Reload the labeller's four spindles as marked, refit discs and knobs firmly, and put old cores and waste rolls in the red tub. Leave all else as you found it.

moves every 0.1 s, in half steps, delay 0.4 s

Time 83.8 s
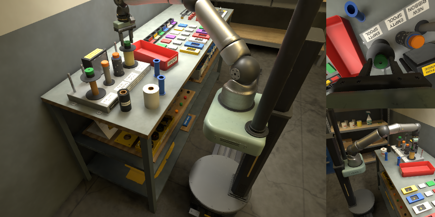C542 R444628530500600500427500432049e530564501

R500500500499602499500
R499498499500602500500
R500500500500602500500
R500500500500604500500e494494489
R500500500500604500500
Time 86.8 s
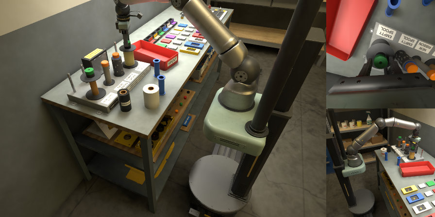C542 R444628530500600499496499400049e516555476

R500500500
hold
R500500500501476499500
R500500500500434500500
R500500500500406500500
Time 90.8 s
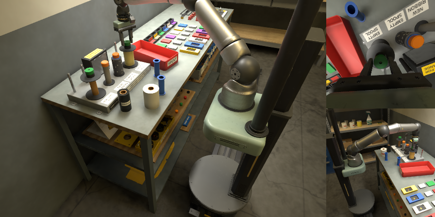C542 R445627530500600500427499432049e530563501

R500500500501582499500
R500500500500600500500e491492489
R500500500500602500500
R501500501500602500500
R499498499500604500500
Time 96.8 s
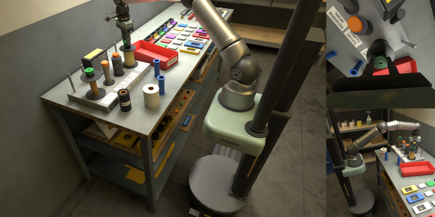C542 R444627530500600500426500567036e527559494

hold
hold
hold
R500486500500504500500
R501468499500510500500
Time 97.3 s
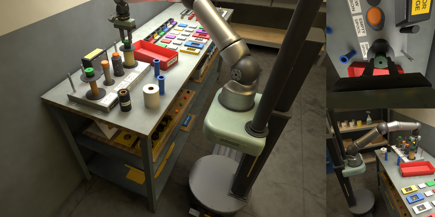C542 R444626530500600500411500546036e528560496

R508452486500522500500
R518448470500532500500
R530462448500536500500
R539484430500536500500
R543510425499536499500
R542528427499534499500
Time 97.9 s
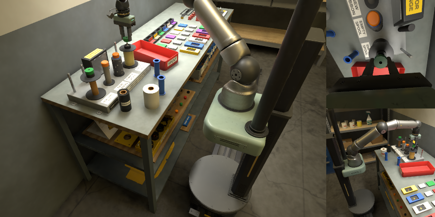C542 R446618528500600500417500556036e530554492

R539542432499534499500
R536550435500536500500
R531560441500536500500
R528566450499536499500
R524572457499536499500
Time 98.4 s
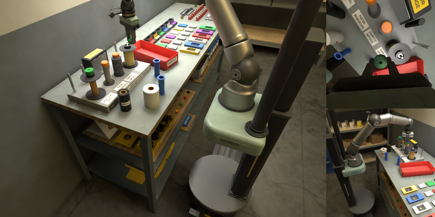C542 R457621507500600500444500583036e541539481

R522578463500536500500e490502496
R516582468500534500500e483510503
R513586477500534500500
R509588481500536500500
R507586487500536500500
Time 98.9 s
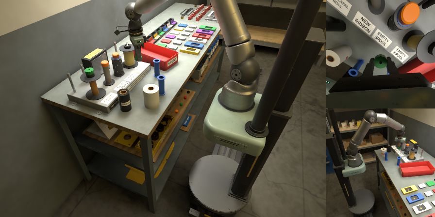C542 R464638495500600500472500596036e541536476

R504576496500536500500
R501564499500532500500
R500544500500522500500
R500526500501512501500
R500512500
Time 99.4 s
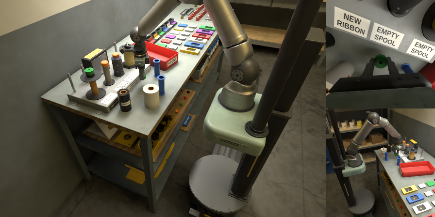C542 R467661489500600500506500600036e532543478

R500504500500500500500
R500502500
hold
R500500500500500500500
hold
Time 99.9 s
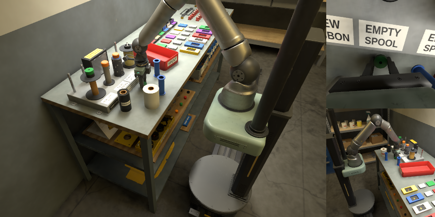C542 R467670489500600500521500598036e528545478

hold
hold
R500500500500500500518
hold
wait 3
R500488500
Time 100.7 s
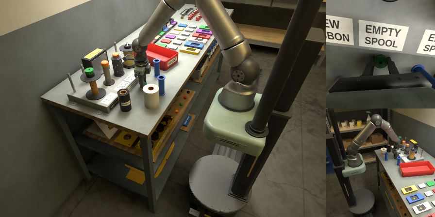C542 R467670489500600500521500598054e528545478

R500472500
R499444504
R496418507500500500503
R492404517
R485402524
R478406537
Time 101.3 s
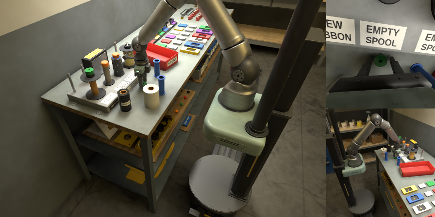C542 R467666489500600500521500598054e531542476

R474410545
R469418553
R464424562
R461434570
R458444576
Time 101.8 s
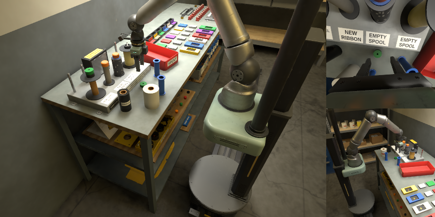C542 R463639496500600500521500598057e539536473

R454460581
R452476583
R458502573
R469528556
R481548532
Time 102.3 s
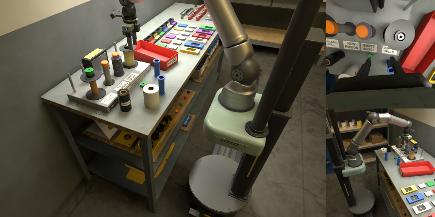C542 R453620515500600500521500598057e533544481

R492560512
R499550501
R500532500
R500516500
R500506500
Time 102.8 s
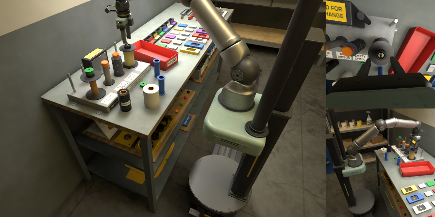C542 R445626530500600500521500598057e524557488

hold
R500500500500500500469
hold
hold
hold
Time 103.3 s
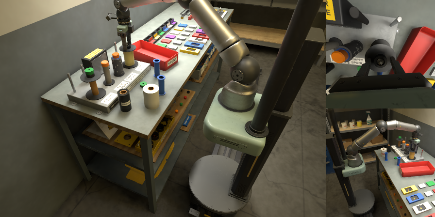C542 R445632530500600500521500598057e523557489

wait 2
R500484500e506498505
R501464499
R506440500
R513426498
R537434490
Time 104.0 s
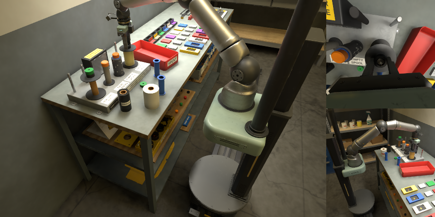C542 R444632530500600500521500598036e524557489

R565456484
R587480478
R598500474
R600514473
R600524473
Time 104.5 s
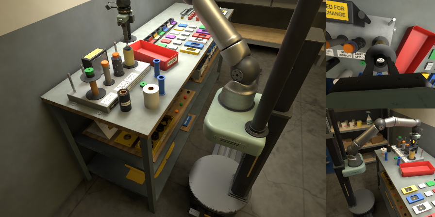C542 R450616528500600500521500598036e532547485

R595534475
R594542476
R590548478
R587554478
R581562478
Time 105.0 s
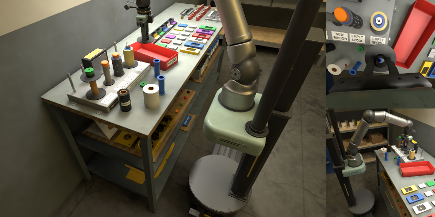C542 R477619521500600500521500598036e552531475

R573572481
R556584487
R537594490
R518600495e479528552
R506598500
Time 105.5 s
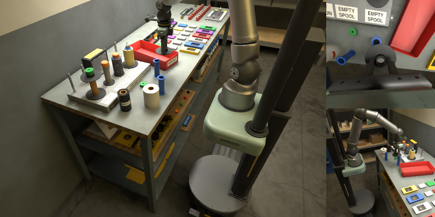C542 R503636515500600500521500598036e561526468

R500588500
R499570499
R500546497
R500526500
R500510500
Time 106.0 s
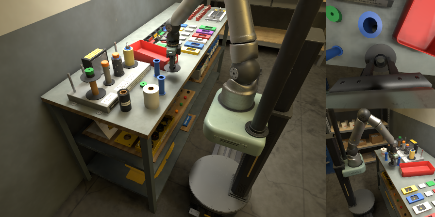C542 R508660514500600500521500598036e555534481

hold
hold
R500500500500500500518
hold
hold
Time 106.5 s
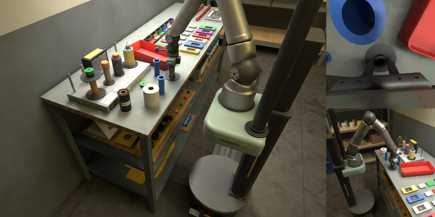C542 R508670513500600500521500598036e551537484

hold
R500492500
R500476500
R494450503500500500523
R483422506
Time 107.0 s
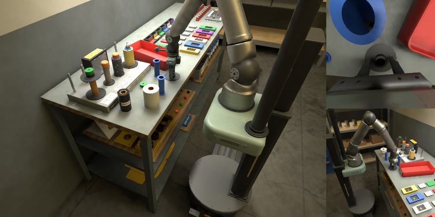C542 R508670513500600500521500598054e551537484

R468410508
R452410513
R438416516
R428424518
R421432519
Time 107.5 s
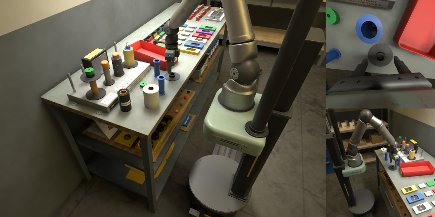C542 R504654514500600500521500598077e556531477

R416438522
R412444524
R407450523
R404458523
R402468526
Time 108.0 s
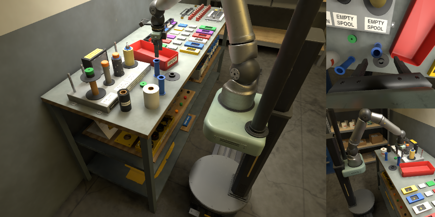C542 R484633519500600500521500598077e552532476

R400482527e433560539
R402498526
R420522521
R444548513
R472564509
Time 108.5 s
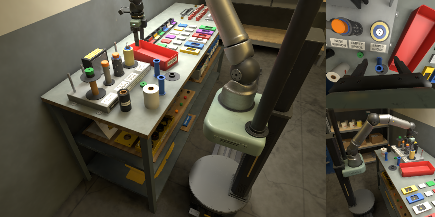C542 R458622526501600500521500598077e535545485

R490572505
R499562501
R500542500
R500520500
R500508500
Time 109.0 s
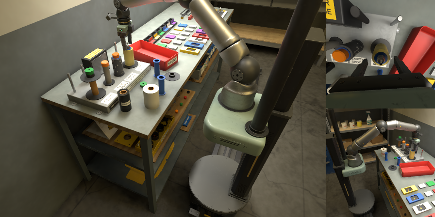C542 R445636530500600500521500598077e523558490

hold
hold
R500498500500500500476
hold
hold
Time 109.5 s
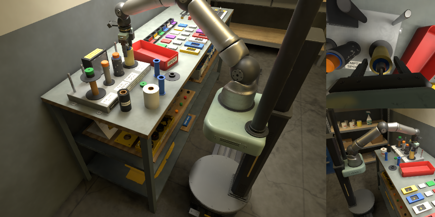C542 R444642530500600500521500598077e523560491

hold
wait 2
R500486500
R500466500
R500436500
R500412500
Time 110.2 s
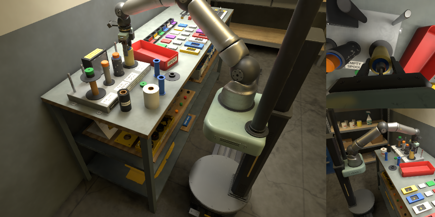C542 R444641530500600500521500598057e523560491

R500400500
R500398500
R500402500
R502410504
R509428522
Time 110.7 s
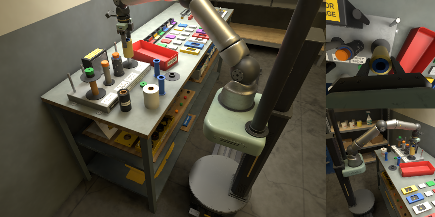C542 R445623530500600500521500598057e524556488

R520452543
R530480567
R536502584
R539524589
R538538585
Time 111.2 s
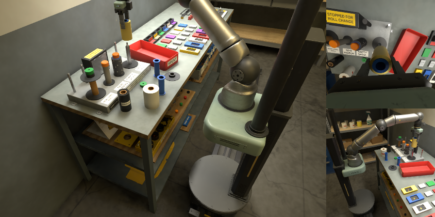C542 R447602534500600500521500598057e523557488

R535552580
R532562574
R529570566
R526576557
R521586547
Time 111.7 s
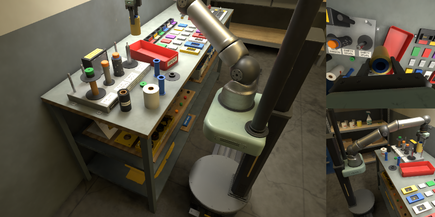C542 R457609557500600500521500598057e523568499

R517592538
R512594525
R508592515
R504580507e509520517
R501562501e507516513
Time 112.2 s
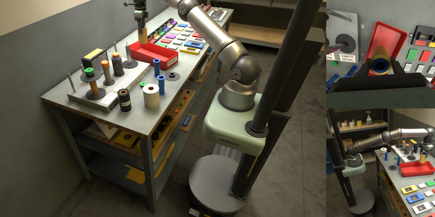C542 R464632572500600500521500598057e526578507

R500540500
R500522500
R500510500
hold
hold
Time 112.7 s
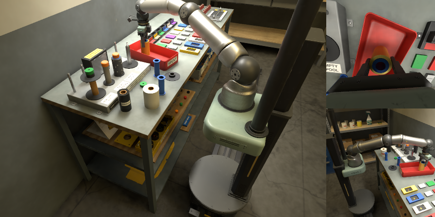C542 R465652574500600500521500598057e528582511

R500502500500500500518
hold
hold
hold
R500492500
R500478500
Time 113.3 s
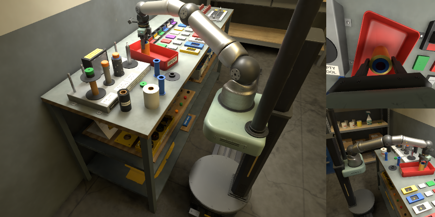C542 R465653575500600500521500598075e528583511

R500456497
R501436496
R507430481500500500491
R516440457
R525458433
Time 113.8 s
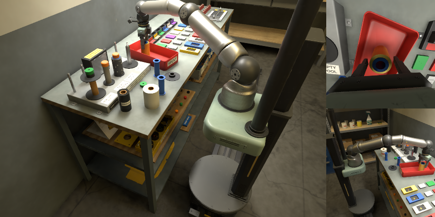C542 R465650574500600500521500598075e528581510

R532476417
R534492408
R534502406
R533510407
R534516408
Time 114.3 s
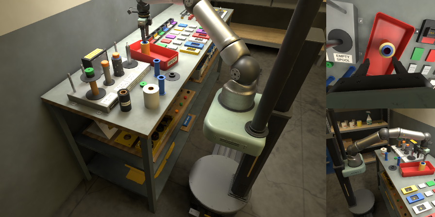C542 R468635563500600500521500598066e536559502

R534518408
R533522407
R531522411
R529522423
R522518441
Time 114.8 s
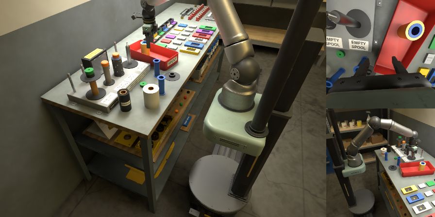C542 R478637538500600501521499598066e546541488

R514512461
R506506479
hold
hold
hold
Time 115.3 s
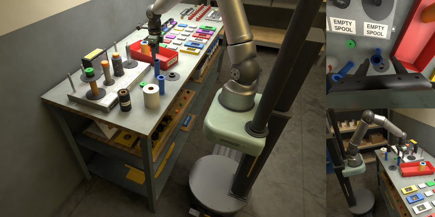C542 R486642516500600500521500598066e550534478

hold
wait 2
R500514500e502504513
R501528499e496508519
R501540501e489512517
R500544500
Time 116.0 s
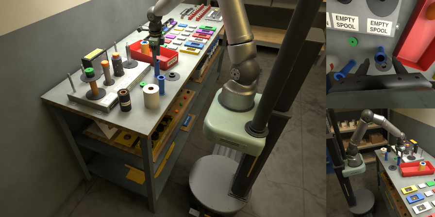C542 R486643515500600500521500598066e551533478

R500536500
R500522500
R500512500
R500504500
hold
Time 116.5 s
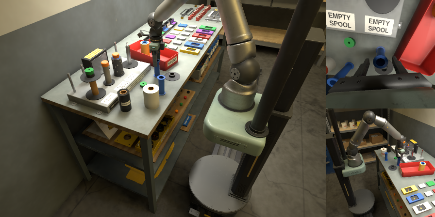C542 R486652516500600500521500598066e548537482

R500498500500498500471
R500500500
hold
hold
hold
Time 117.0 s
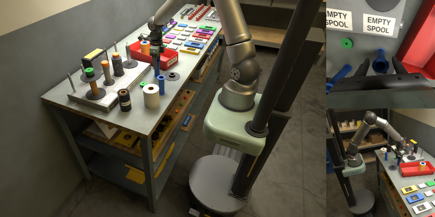C542 R486654515500600500521500598066e547537483

hold
R500484500
R500464500
R496434502
R489412503
R480400506
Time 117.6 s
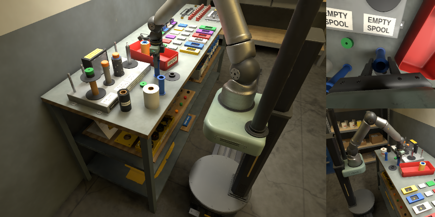C542 R486653516500600500520500598041e548537482

R471400511
R458404515
R448410517
R436420522
R426430526
